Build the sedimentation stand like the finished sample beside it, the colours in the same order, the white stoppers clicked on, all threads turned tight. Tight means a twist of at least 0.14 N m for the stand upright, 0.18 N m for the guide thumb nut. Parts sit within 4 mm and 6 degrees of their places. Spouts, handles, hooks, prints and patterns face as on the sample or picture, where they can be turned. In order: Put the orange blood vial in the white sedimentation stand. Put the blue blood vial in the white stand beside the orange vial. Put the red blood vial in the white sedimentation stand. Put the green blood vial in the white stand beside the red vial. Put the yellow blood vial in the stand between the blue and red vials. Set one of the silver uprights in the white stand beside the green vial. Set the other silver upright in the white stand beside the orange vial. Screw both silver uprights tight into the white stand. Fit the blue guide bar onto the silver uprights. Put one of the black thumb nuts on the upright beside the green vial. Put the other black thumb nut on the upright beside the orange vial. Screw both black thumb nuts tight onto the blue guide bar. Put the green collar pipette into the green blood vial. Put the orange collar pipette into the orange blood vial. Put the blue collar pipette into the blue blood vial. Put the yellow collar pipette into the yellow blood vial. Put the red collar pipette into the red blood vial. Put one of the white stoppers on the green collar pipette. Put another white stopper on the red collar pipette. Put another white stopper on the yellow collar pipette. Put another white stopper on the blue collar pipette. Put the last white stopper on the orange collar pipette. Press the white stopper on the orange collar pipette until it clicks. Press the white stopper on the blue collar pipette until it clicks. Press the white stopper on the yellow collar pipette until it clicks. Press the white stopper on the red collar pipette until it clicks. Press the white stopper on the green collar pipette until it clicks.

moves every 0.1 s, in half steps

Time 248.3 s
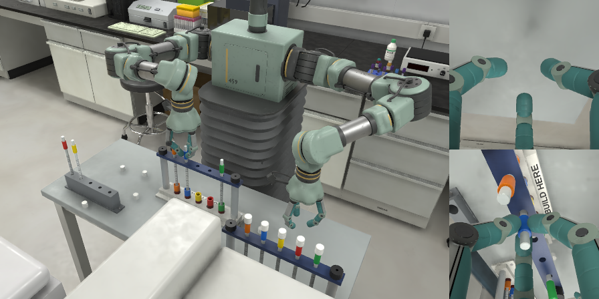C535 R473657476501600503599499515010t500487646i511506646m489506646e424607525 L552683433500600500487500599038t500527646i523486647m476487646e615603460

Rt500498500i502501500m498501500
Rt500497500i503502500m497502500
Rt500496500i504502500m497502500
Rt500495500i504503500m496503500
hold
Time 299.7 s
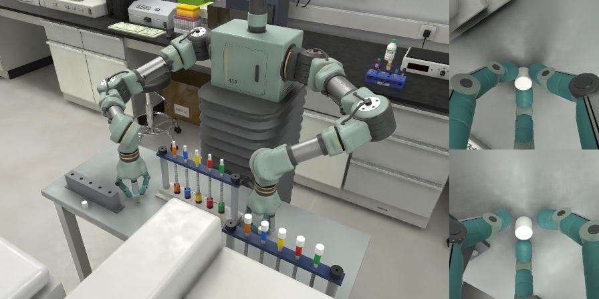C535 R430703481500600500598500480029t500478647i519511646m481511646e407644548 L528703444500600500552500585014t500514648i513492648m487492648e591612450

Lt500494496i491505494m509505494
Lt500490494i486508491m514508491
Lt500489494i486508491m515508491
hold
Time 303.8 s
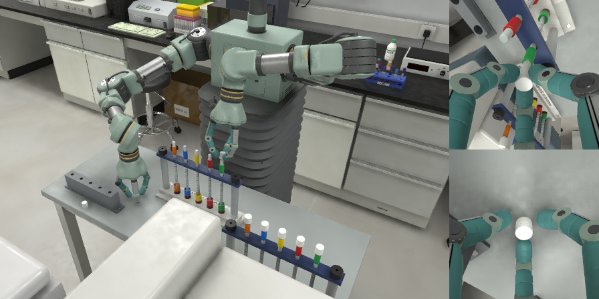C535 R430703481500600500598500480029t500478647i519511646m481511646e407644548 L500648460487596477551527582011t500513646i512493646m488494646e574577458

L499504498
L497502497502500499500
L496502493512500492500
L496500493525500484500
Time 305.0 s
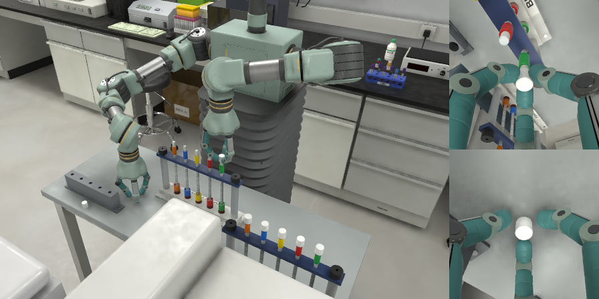C535 R430703481500600500598500480029t500478647i519511646m481511646e407644548 L499649459502600500552499585011t500514646i512494646m488494646e568579457

L501502502
L501506504t500488494i488508493m513507493
L501508504
L503508503
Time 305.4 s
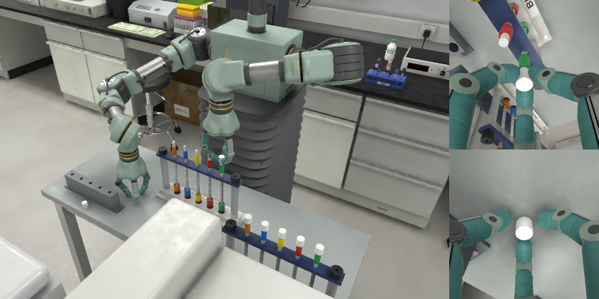C535 R430703481500600500598500480029t500478647i519511646m481511646e407644548 L499650459501600500552499585011t500513646i512494646m488494646e568580456

hold
hold
hold
hold
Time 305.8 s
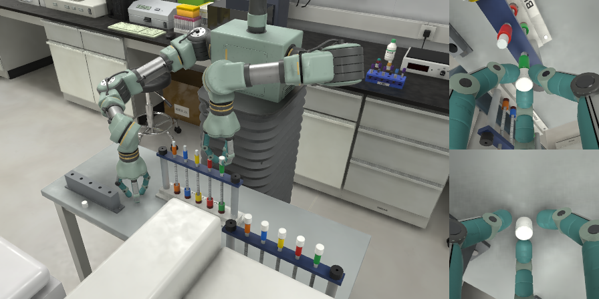C535 R430703481500600500598500480029t500478647i519511646m481511646e407644548 L499651459501600500552499585011t500513646i512493646m488494646e568581456

Rt500505500i496498500m504498500 Lt500494497i494504497m507504497
Lt500501500i499500500m501500500
Rt500505500i496498500m504498500 Lt500502500i501499500m499499500
Rt500505500i496497500m504498500 L501498502t500503500i502499500m498499500
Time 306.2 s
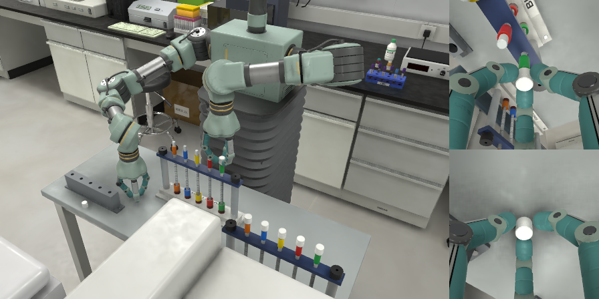C535 R430703481500600500598500480020t500483647i516509646m484509647e407644548 L499651459501600500552499585015t500516647i513492647m486493647e568580456

Rt500505500i496497500m504498500 Lt500503500i503498500m497498500
Rt500505500i496497500m504498500 Lt500508500i507496500m493496500
Rt500505500i496498500m504497500 Li507496500
Rt500503498i496498498m504497498
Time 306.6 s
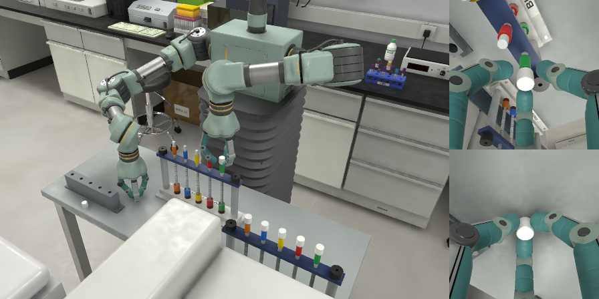C535 R430703481500600500598500480014t500487648i513508647m486508648e407644548 L499651459501600500552499585029t500523647i519489647m480489647e568581456

Rt500507496i491495495m509494495 Lm498498500
Rt500510494i486492491m514492491
R501494502 L502486501
R501488502 L502466501
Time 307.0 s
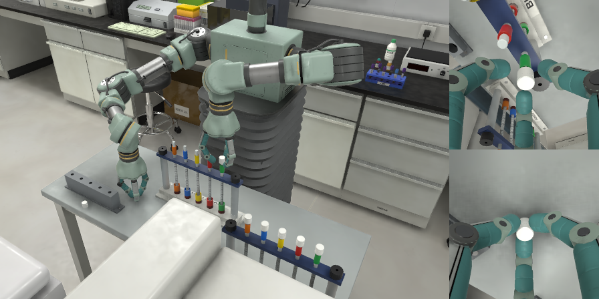C535 R430703481500600500598500480012t500487646i512507646m488507646e407644548 L499650459502600500552499585032t500524647i521488647m479488647e568580456

R501472502t500510495 L512442490500492500500
R502452501 L529420473500478500500
R504424501497500503500 L552412449501464502500
R508394500495500504500 L568414432499454502500
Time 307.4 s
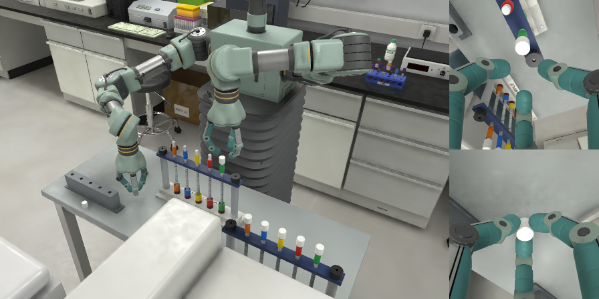C535 R430696481500600499598500480012t500487646i512507646m488507646e406640548 L503639455501600500542499591032t500524647i521488647m479488647e572575458

R516374499492500507500 L579422421499450502500
R522362498492500507500 L584430415498450501500
R532360497492500507500 L587438412500448500500
R540362495491500505500 L588444410500448500500
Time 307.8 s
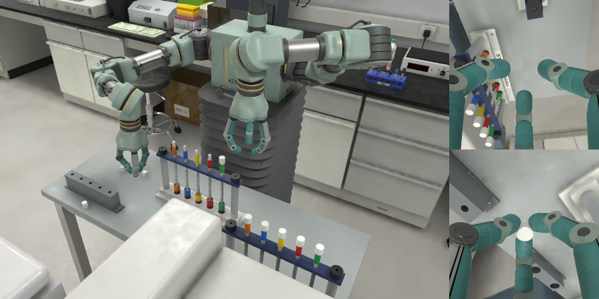C535 R433675480496600494598503480012t500487646i512507646m488507646e404628547 L516628441500600500516500599032t500524647i521488647m479488647e583572461

R552366491491500505500 L587450412500450500500
R561372488491500505500 L582458418498454501500
R575380484492500507500 L569472430498464501500
R586388481492500507500 L555486444498476501500
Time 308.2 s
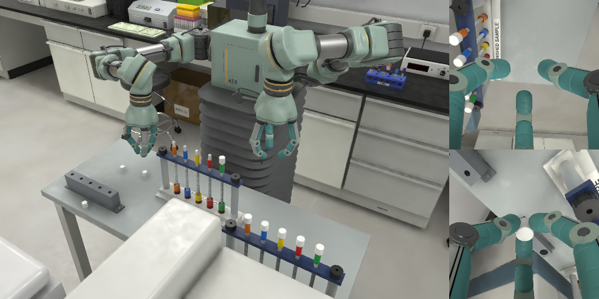C535 R443656478493599489598505480012t500487646i512507646m488507646e407615541 L529623428500600500492500600032t500524647i521488647m479488647e590571463

R598400480490500507500 L537496464500486500500
R610414476489500505500
R620430475489500505500 L508498493
R626446474489500505500e582452430
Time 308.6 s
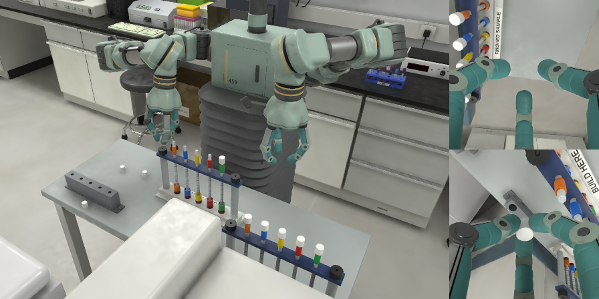C535 R460643474490598484598507480012t500487646i512507646m488507646e416605532 L532623424500600500488500599032t500524647i521488647m479488647e592571463

R631464472491500505500
R633482471491500505500
R629502472491500505500e594480437 L499498504
R617518474491500505500
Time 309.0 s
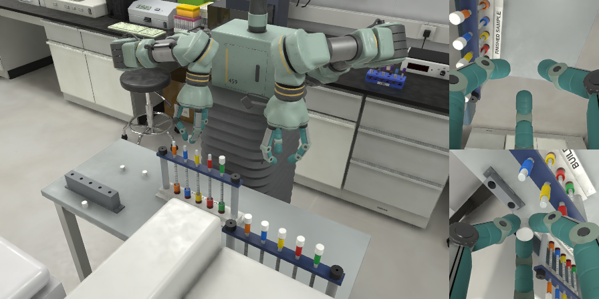C535 R480640469487597479597509479012t500487646i512507646m488507646e430599521 L533623424500600500487500599032t500524647i521488647m479488647e592571463

R592530481
R565536487
R536532494
R518520499
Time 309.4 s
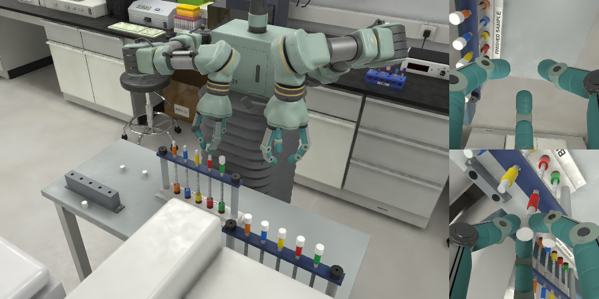C535 R490645466485596477597510479012t500487646i512507646m488507646e440601516 L533623424500600500488500599032t500524647i521488647m479488647e592571463

hold
R503502503498500501500
hold
hold
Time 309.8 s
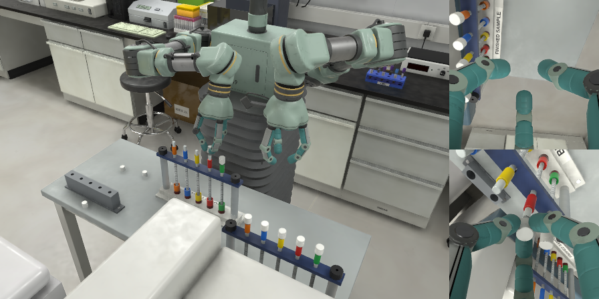C535 R491646466485596477597510479012t500487646i512507646m488507646e440602515 L532623424500600500488500599032t500524647i521488647m479488647e592571463

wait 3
R497498505 L497496505
hold
R497498505
hold
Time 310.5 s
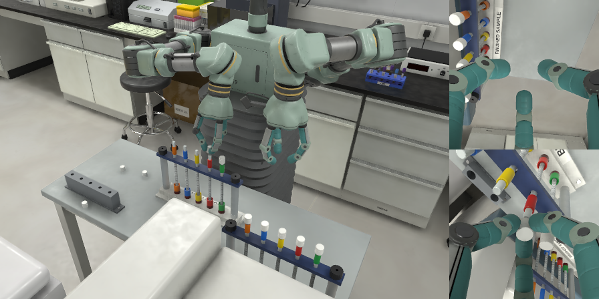C535 R491646466485596477597510479012t500487646i512507646m488507646e440602515 L532623425500600500488500599032t500524647i521488647m479488647e592571463

hold
L499498504
hold
R499498502
R499502502502500499500
R499508504
R501510504
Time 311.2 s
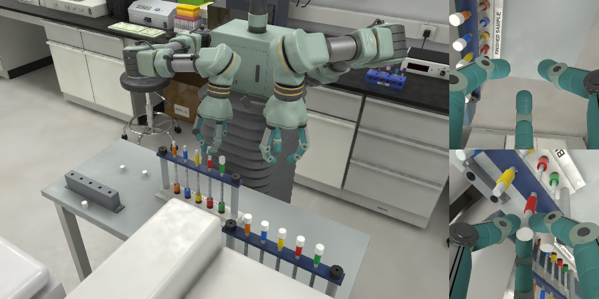C535 R491647466485596477597510479012t500487646i512507646m488507646e440602515 L532623425500600500488500599032t500524647i521488647m479488647e592571463

R501508502
R498502499
R495500497503500497500
R494500495514500492500
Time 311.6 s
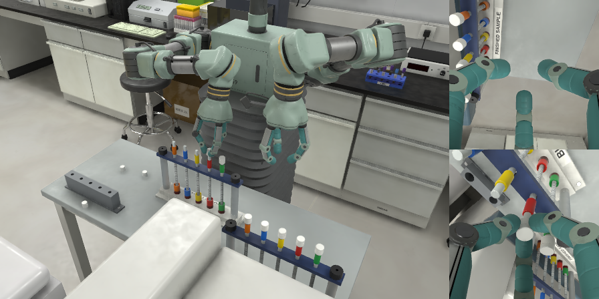C535 R491648466486597478597509479012t500487646i512507646m488507646e440603515 L532623425500600500488500599032t500524647i521488647m479488647e592571463

R494500495527500484500
R494500495535500477500
R495500497536500475500
R496500499528500481500
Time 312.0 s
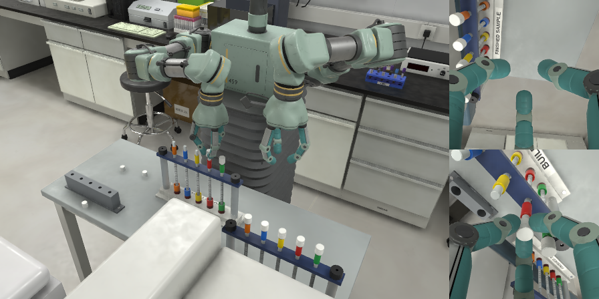C535 R490649465497600496598502480012t500487646i512507646m488507646e441604514 L532623425500600500488500599032t500524647i521488647m479488647e592571463

hold
R499498504507500496500
hold
hold
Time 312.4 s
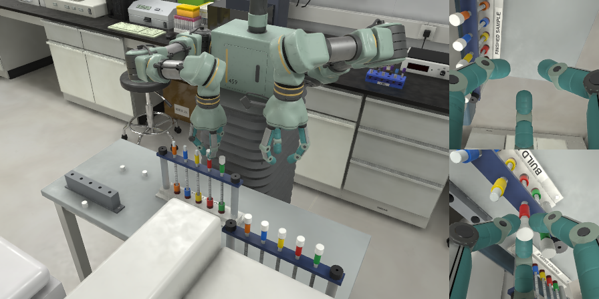C535 R490649465500600501598500480012t500487646i512507646m488507646e442605514 L532623425500600500488500599032t500524647i521488647m479488647e592571463

hold
R501502502
R501506502
R501508504
R499508504
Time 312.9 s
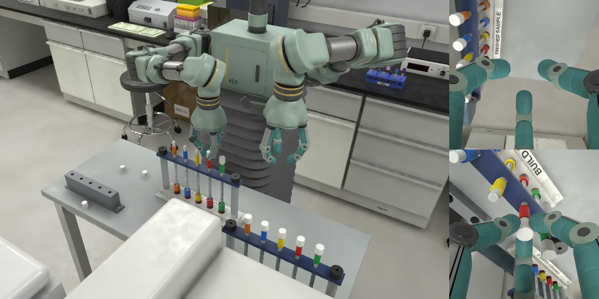C535 R490650465500600501598500480012t500487646i512507646m488507646e442605514 L532623425500600500488500599032t500524647i521488647m479488647e592571463

hold
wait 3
Rt500505498i493497497m507497497
Rt500500501i499500500m501500500
Rt500498500i501501500m499501500
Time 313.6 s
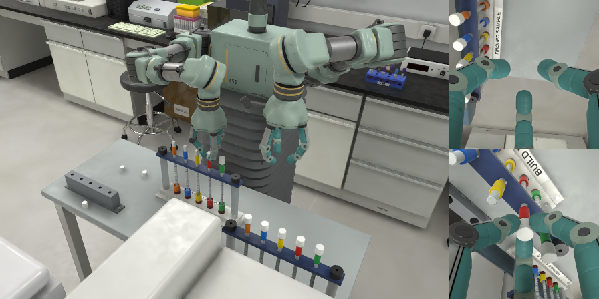C535 R490651465500600501598500480014t500486647i513507647m487508647e442606514 L532623425500600500488500599032t500524647i521488647m479488647e592571463

Rt500497500i502501500m498501500
Rt500496499i503502499m497502499
Rt500492500i506504500m494503500
Ri505503500
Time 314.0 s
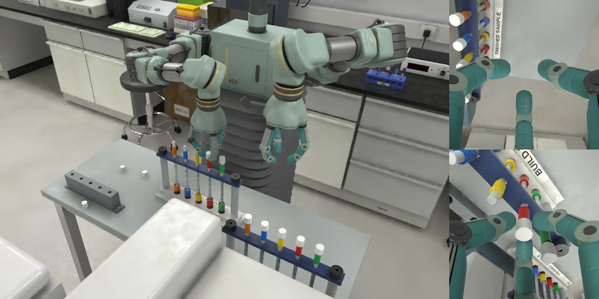C535 R490651465500600501598500480024t500480647i517510646m483510646e442606514 L532623425500600500488500599032t500524647i521488647m479488647e592571463

hold
Rm499501500
hold
R499486504
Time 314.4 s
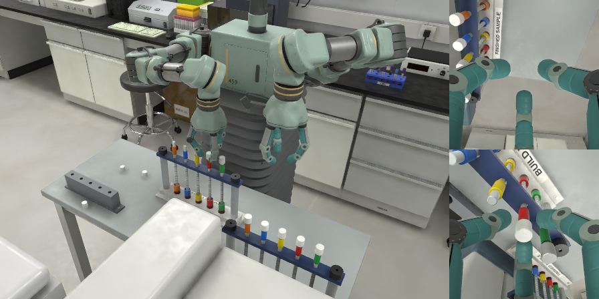C535 R490651465500600501598500480029t500477647i519511646m481511646e442606514 L532623425500600500488500599032t500524647i521488647m479488647e592571463

R499468504
R485446513
R461430530
R431434549
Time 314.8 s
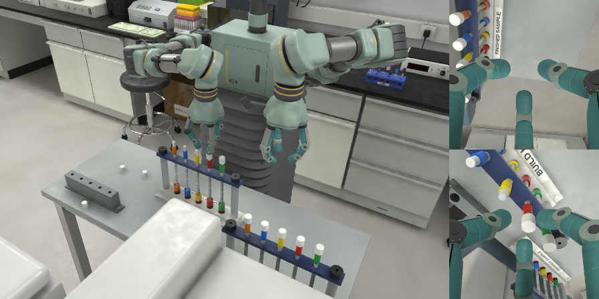C535 R487643467500600501598501480029t500477647i519511646m481511646e440601515 L532623425500600500488500599032t500524647i521488647m479488647e592571463

R405454567
R391480576
R384504582
R384520582500500500500e393530583
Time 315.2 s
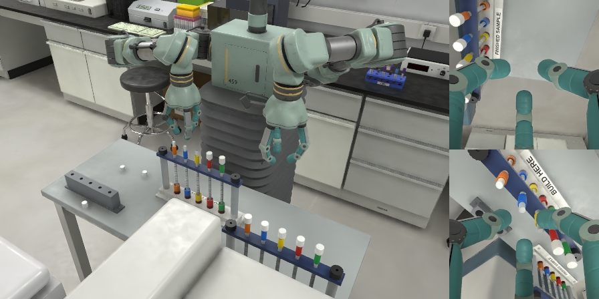C535 R471640478500600501598500480029t500477647i519511646m481511646e425598525 L532623425500600500488500599032t500524647i521488647m479488647e592571463

R384530582e400538586
R386538581
R388544581
R390552580
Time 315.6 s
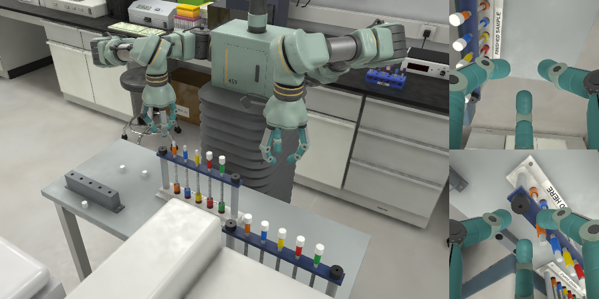C535 R453646490500600500598500480029t500477647i519511646m481511646e409604539 L532623425500600500488500599032t500524647i521488647m479488647e592571463

R391558578
R395562575
R397568574
R400574571
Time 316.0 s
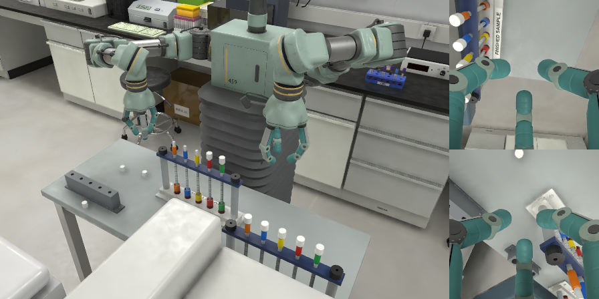C535 R436657501500600500598500480029t500477647i519511646m481511646e398611556 L532623425500600500488500599032t500524647i521488647m479488647e592571463

R404580570
R408586564
R414594563498500501500
R421604558
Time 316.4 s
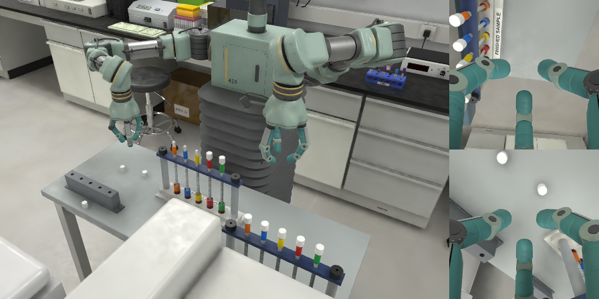C535 R421671511500600500598500480029t500477647i519511646m481511646e392619572 L532623425500600500488500599032t500524647i521488647m479488647e592571463

R430612552
R441612542
R458610533
R471596523
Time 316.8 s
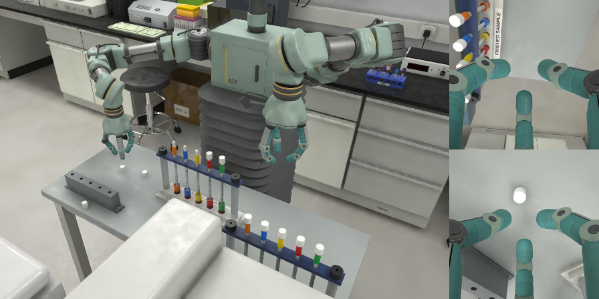C535 R412688517500600500598500480029t500477647i519511646m481511646e390628584 L532623425500600500488500599032t500524647i521488647m479488647e592571463

R484578515
R493554506
R499530502
R501512502
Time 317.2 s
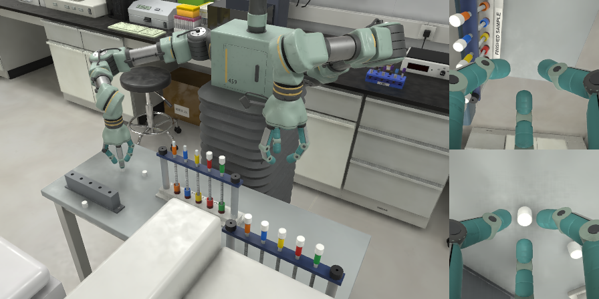C535 R410697518500600500598500480029t500477647i519511646m481511646e391633586 L532623425500600500488500599032t500524647i521488647m479488647e592571463

hold
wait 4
R504496501
hold
hold
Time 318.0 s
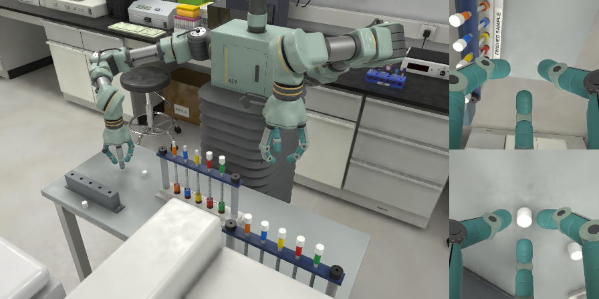C535 R411697518500600500598500480029t500477647i519511646m481511646e391634586 L532623425500600500488500599032t500524647i521488647m479488647e592571463

hold
hold
R502514499
R502530499
R502536499
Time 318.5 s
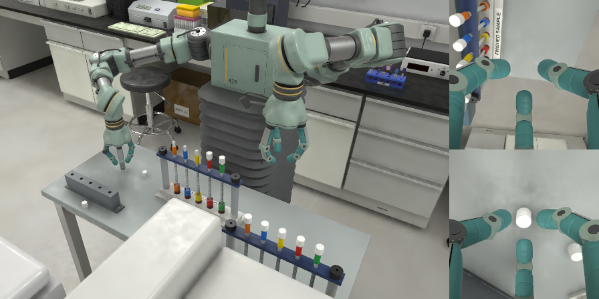C535 R411699518500600500598500480029t500477647i519511646m481511646e391635586 L532623425500600500488500599032t500524647i521488647m479488647e592571463

R502530501
hold
hold
R501500502
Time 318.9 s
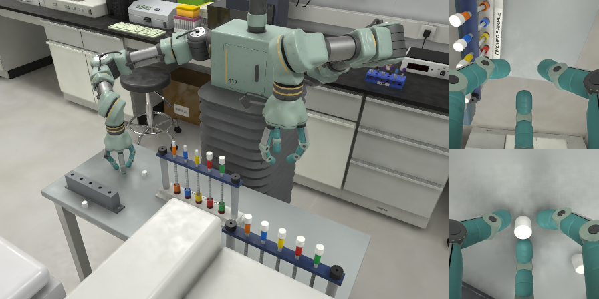C535 R411703518500600500598500480029t500477647i519511646m481511646e391637586 L532623425500600500488500599032t500524647i521488647m479488647e592571463

hold
hold
Rt500506500i496498500m504498500
hold
Ri496498500m504498500
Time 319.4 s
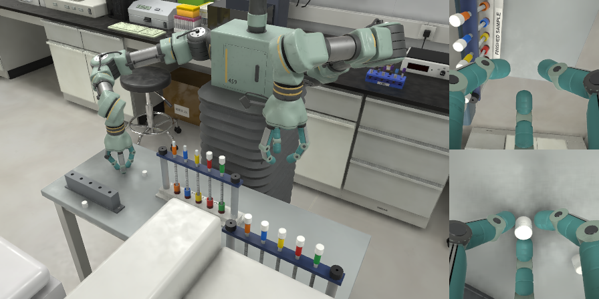C535 R411703518500600500598500480022t500482647i517510646m484510646e391637586 L532623425500600500488500599032t500524647i521488647m479488647e592571463

Rt500506500i496498500m504497500
Rt500506500i496498500m504497500
Rt500506500i496498500m504497500
Rt500502500i496497500m502499500
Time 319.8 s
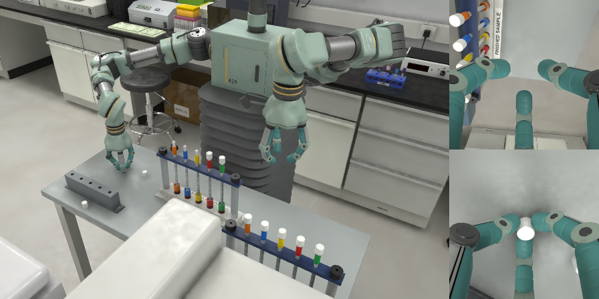C535 R411703518500600500598500480014t500487648i514508647m486508647e391637586 L532623425500600500488500599032t500524647i521488647m479488647e592571463

Rt500504497i495497497m505497497
Rt500508495i490494494m510494494
Rt500512493i487492491m514492491
R502494501
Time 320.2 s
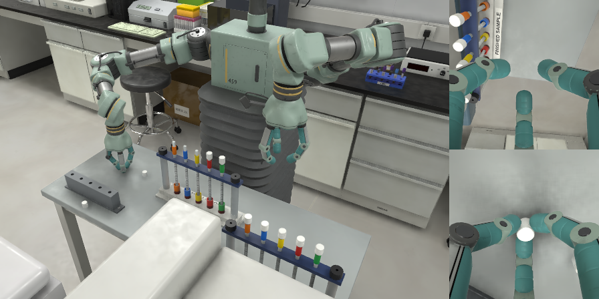C535 R411703518500600500598500480011t500488646i512507646m488507646e391637586 L532623425500600500488500599032t500524647i521488647m479488647e592571463

R502486501t500511495i488493493m513493493
R504470501t500510495
R506450500
R518424499497500503500
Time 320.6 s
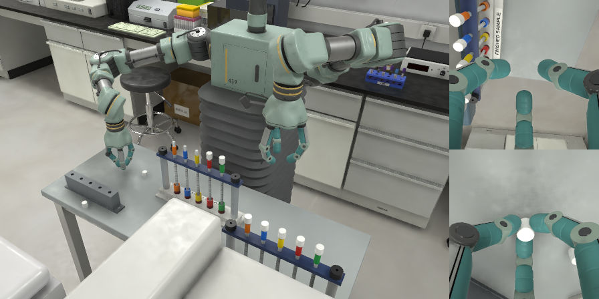C535 R411699518500600500598500480011t500488646i512507646m488507646e391635586 L532623425500600500488500599032t500524647i521488647m479488647e592571463

R536398496495500504500
R558382491493500506500
R575376486492500507500
R592382479492500507500
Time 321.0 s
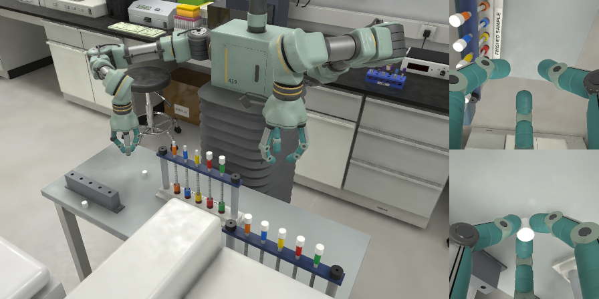C535 R420681516497600496598502480011t500488646i512507646m488507646e390628583 L532623425500600500488500599032t500524647i521488647m479488647e592571463

R601390475491500505500
R609400468491500505500
R612406463491500505500
R614414456491500505500
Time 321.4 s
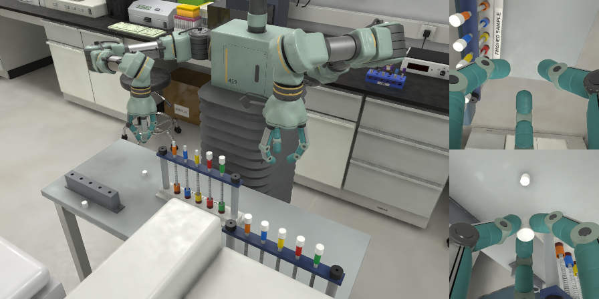C535 R436666511494599491598504480011t500488646i512507646m488507646e393621569 L532623425500600500488500599032t500524647i521488647m479488647e592571463

R616418449489500505500
R616424441489500505500
R616430433489500505500
R611434424491500505500
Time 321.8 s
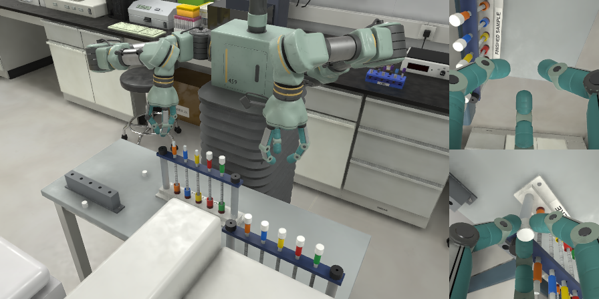C535 R454654501491598485598506480011t500488646i512507646m488507646e401613550 L532623425500600500488500599032t500524647i521488647m479488647e592571463

R609440416492500507500
R605446409492500507500
R601454404490500507500
R592464402489500505500
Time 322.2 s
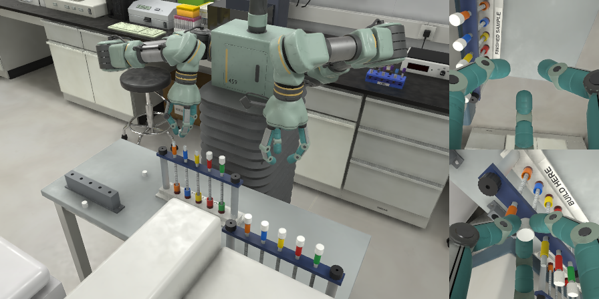C535 R471646487487597481597509479011t500488646i512507646m488507646e416605532 L532623425500600500488500599032t500524647i521488647m479488647e592571463

R583474405491500505500
R566490418492500502500
R546504437
R528514461
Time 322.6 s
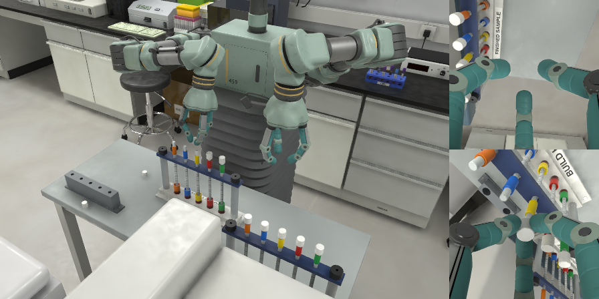C535 R481645474485596478597510479011t500488646i512507646m488507646e429601522 L532623425500600500488500599032t500524647i521488647m479488647e592571463

hold
hold
hold
R501498502
hold
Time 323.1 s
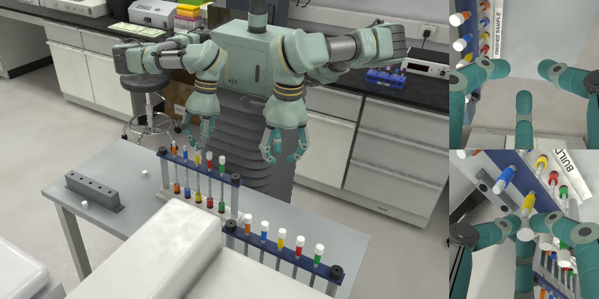C535 R482646472486596477597509479011t500488646i512507646m488507646e431602520 L532623425500600500488500599032t500524647i521488647m479488647e592571463

hold
R497504503498500501500
R494508502
R494510502
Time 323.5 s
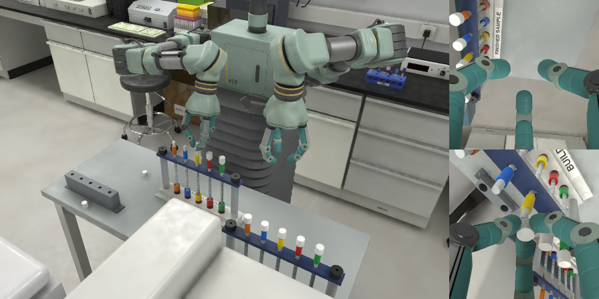C535 R482647472486596477597509479011t500488646i512507646m488507646e431603520 L532623425500600500488500599032t500524647i521488647m479488647e592571463

R494506502498500501500
R496504499
R495502497500500500500m513492492
R494502495512500492500
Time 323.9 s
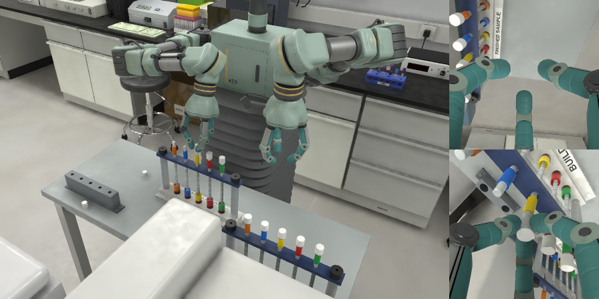C535 R481648471485596476597510479011t500488646i512507646m488507646e431604520 L532623425500600500488500599032t500524647i521488647m479488647e592571463

R494502493525500484500
R494502493535500477500
R494504495538500474500
R497502497530500481500
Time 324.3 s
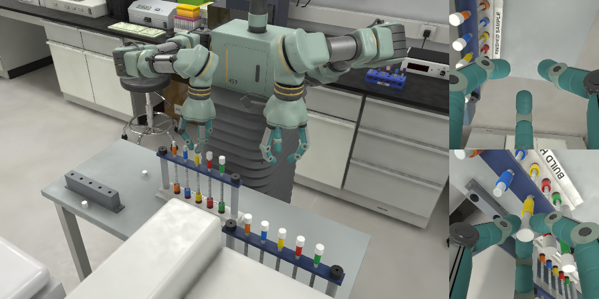C535 R481648470494599491598504480011t500488646i512507646m488507646e431605519 L532623425500600500488500599032t500524647i521488647m479488647e591571463

R498502501
hold
hold
hold
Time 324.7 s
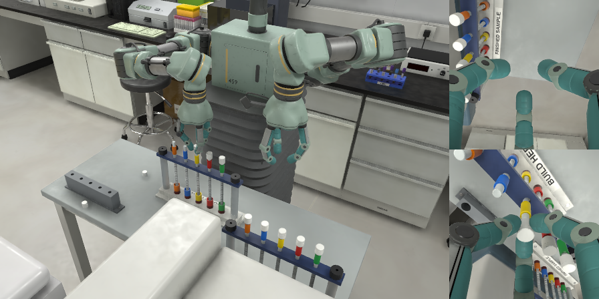C535 R481649470499600499598501480011t500488646i512507646m488507646e432605519 L532623425500600500488500599032t500524647i521488647m479488647e592571463

hold
R501494502
R501486504
R502486506491498505500
